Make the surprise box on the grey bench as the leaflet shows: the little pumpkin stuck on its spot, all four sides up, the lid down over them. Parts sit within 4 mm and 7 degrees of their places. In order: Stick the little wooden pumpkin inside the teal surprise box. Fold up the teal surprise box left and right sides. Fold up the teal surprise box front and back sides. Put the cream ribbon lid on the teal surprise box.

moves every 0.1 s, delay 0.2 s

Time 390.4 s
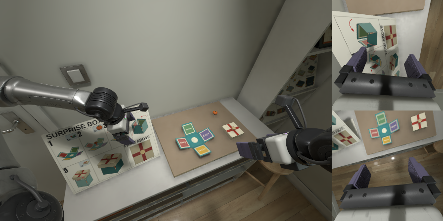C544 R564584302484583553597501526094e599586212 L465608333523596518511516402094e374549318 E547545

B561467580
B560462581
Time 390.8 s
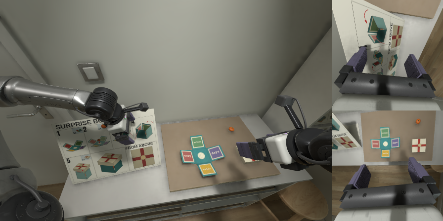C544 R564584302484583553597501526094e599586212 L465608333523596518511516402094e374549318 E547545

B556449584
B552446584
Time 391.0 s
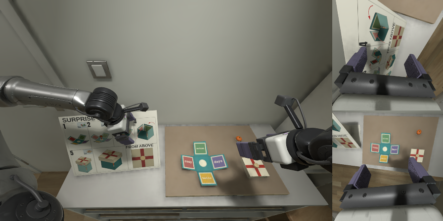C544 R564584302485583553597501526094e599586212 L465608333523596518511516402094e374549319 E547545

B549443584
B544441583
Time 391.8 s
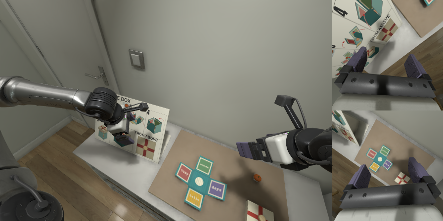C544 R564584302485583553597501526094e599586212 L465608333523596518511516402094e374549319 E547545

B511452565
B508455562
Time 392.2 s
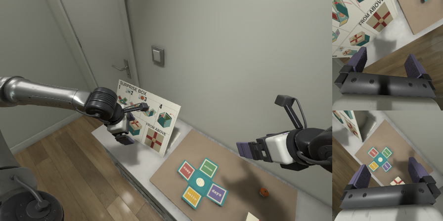C544 R564584302485583553597501526094e598586211 L465608333523596518511516402094e375549322 E547545

B502468547
B501472542
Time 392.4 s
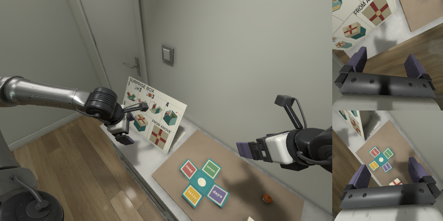C544 R564584302485584553597501526094e599586212 L465608333523596518511516402094e374549319 E547545

B499477536
B498481531
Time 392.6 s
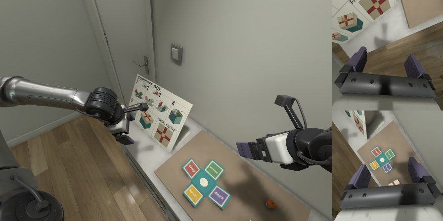C544 R564584302485583553597501526094e599586212 L465608333523596518511516402094e374549319 E547545

B499485525
B499489519
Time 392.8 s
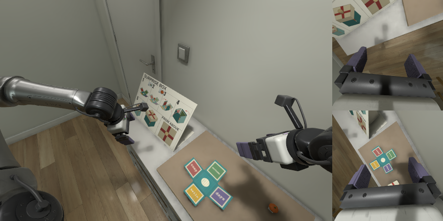C544 R564584302484583553597502526094e599586212 L465608333523596518511516402094e375549320 E547545

B499493513
B500496507
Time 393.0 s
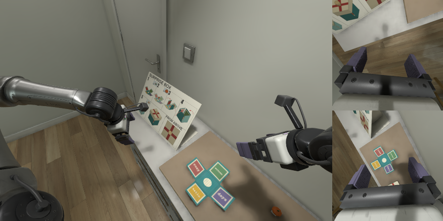C544 R564584302485583553597501526094e599586212 L465608333523596518511516402094e374549319 E547545

hold
hold
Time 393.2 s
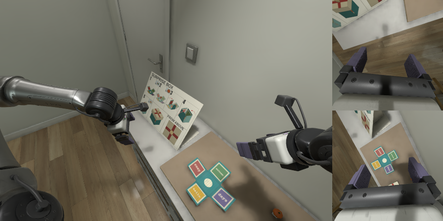C544 R564584302485583553597501526094e599586212 L465608333523596518511516402094e374549319 E547545

hold
hold
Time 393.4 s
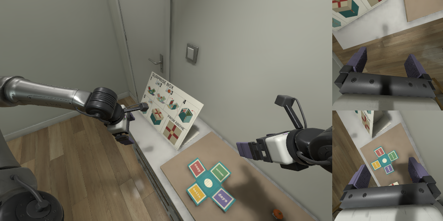C544 R564584302485583553597501526094e599586212 L465608333523596518511516402094e374549319 E547545

hold
E498501
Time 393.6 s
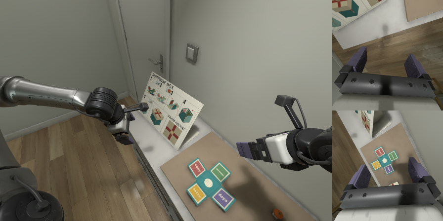C544 R564584302485583553597501526094e599586212 L465608333523596518511516402094e374549319 E547545

E483505
E454514
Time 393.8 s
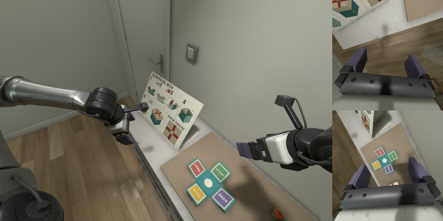C544 R564584302484583553597501526094e599586212 L464608333523596518511516402094e374549318 E547545

E419525
E388535
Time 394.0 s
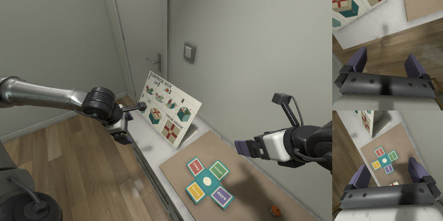C545 R560583306481583552595501532094e600586219 L458608330521596519517516403094e369549311 E543546

E370540
E367541
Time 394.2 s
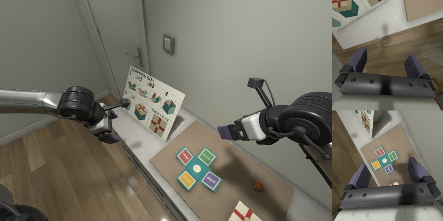C550 R536582321467583545582501557094e600584249 L432606316515596524543516411094e352547272 E527551

E381537
E409528
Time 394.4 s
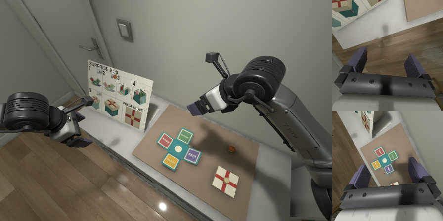C555 R510580329456583533562501578094e591583278 L411605294508596528567516427094e347546229 E511556

E445517
hold
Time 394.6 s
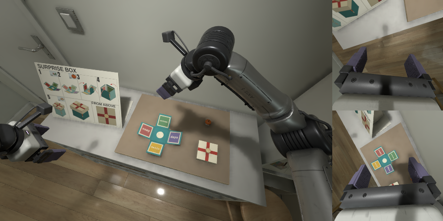C558 R495580330451583526549501587094e583582293 L403604280503596529578516439094e350545205 E501559

hold
hold
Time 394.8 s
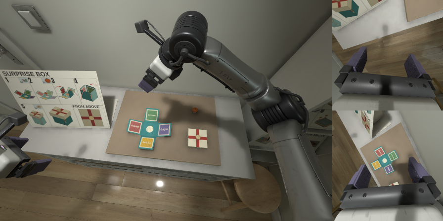C559 R486579329449583522541501591094e578582300 L399604272501596529583516446094e353545193 E496560

hold
hold
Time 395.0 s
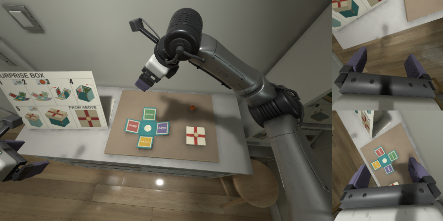C559 R486579329449583521540501591094e577582300 L399604271500596529583516447094e353545192 E496560

hold
R503503501500501500500 L503502503500505501497
R506507501499502499496 L506504507500511502488
R513514503498504498500 L512507514501519504500
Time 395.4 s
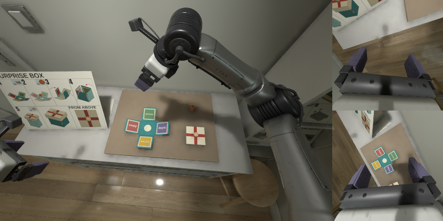C559 R486579329449583521541501591094e578582300 L399604272500596529583516446094e353546193 E496560

R518519504497507498491 L516510519502527506479
R523525505497509497500 L518512521502531507500
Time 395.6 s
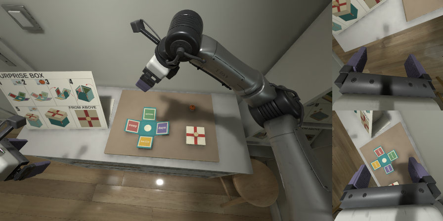C559 R487581330450584521542502591094e580583300 L401605273502596529576517438094e351552197 E496560

R526529505497509497489 L519513521502532507469e502586537
R528531506497510497500 L519513521503532507500
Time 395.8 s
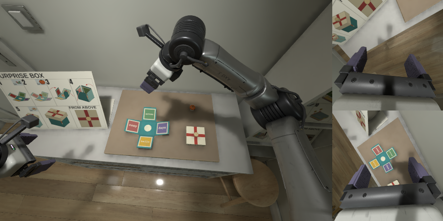C559 R493587331454586523549503587085e584586298 L405608279504595530555523420094e349569204 E496560

R529532506496511496496 L519512522503532508467
R529532507496511496500 L519512523503533508500
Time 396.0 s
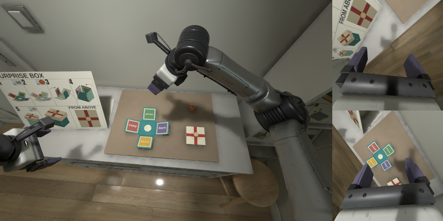C559 R499594332457587524555504583081e588589296 L410611283507595531533527410078e351584212 E496560

R529531507497511497495 L520512523504533508476
R528531506498511497500 L520513522505533508500
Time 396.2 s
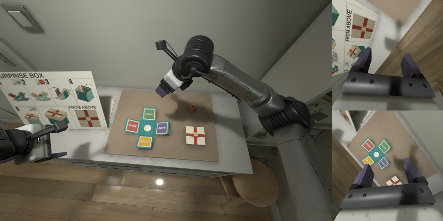C559 R504599333461589525561505579077e593592294 L413612287508595531515529406065e354594219 E496560

R528532506498511497496 L519513522505533509485
R529532506498511497500 L519512522505533509500
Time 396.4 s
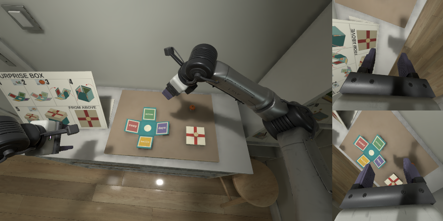C559 R511608335466590526569505573072e597595291 L418616293511594532484533407045e357599225 E496560

R529531507498511497495 L519512522506532508490
R529531506498511497500 L519513522506532508500
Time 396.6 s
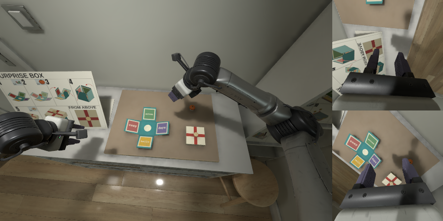C559 R516613336469591527573504568068e601597289 L421618297512594532465534413036e360603230 E496560

R528532506498511496496 L519512522506533509490
R528532507499511497500 L520512522507533509500
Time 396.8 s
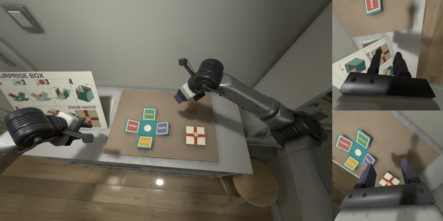C559 R522619337473592528578504562063e604600286 L425621301514593533444535425027e363605234 E496560

R526532507500511497500 L520512523507532509490
R521532507500509498500 L519515522507532509500
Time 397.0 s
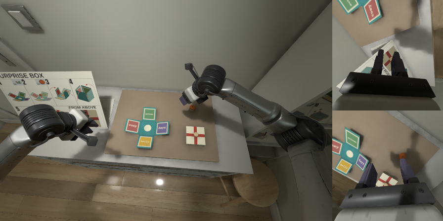C559 R528626338478593529583502555059e607602283 L429623306516593534425534443017e366607239 E496560

R514531507500506498500 L519518522507532509492
R508529508500504499500 L517528520508529508500
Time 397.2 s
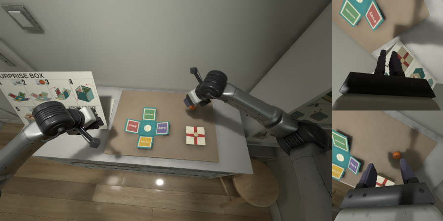C559 R535635340483594530588501548059e609604281 L435627312519592534409530470005e369609243 E496560

R503526508500503500497 L515538517507525507500
R500519506 L509536510504516505500
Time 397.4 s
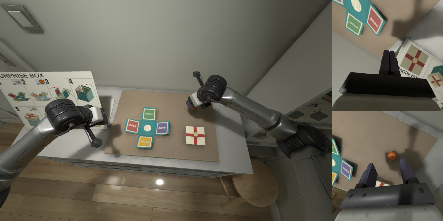C559 R536640341484594531589500545059e609607280 L438630316520592535404526487000e372611246 E496560

R499513503 L504527504502507502500
L500515501
